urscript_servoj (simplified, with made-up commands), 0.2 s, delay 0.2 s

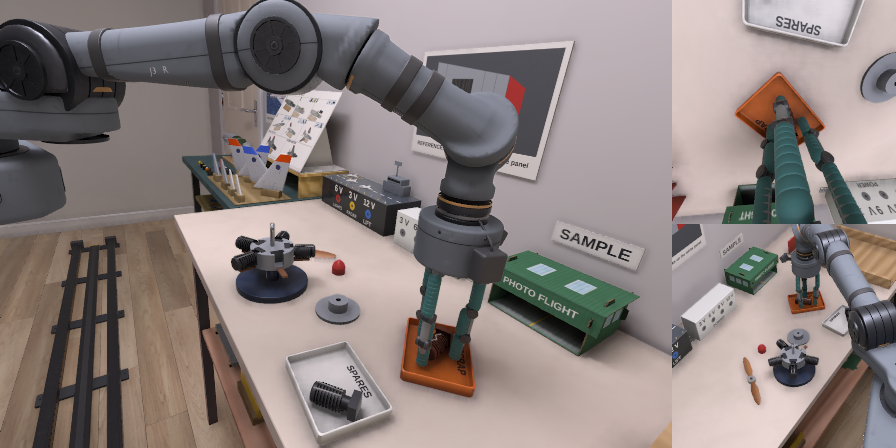R joints 46 12 75 42 -20 74 75, 435 -548 823, 0 0 -100, -43 90 0, 45. Torso joints 776. Base. Camera 20 -674 1155, 74 57 -36, 63 -77 6
servoj([0.8069, 0.2168, 1.3101, 0.7340, -0.3560, 1.2960, 1.3056])
rq_move(165)
set_torso([0.776])
set_base([0.000, 0.000, 0.0000])

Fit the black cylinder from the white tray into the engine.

servoj([0.8009, 0.2295, 1.2542, 0.7691, -0.3665, 1.3265, 1.3061])
set_base([0.000, 0.000, -0.0001])
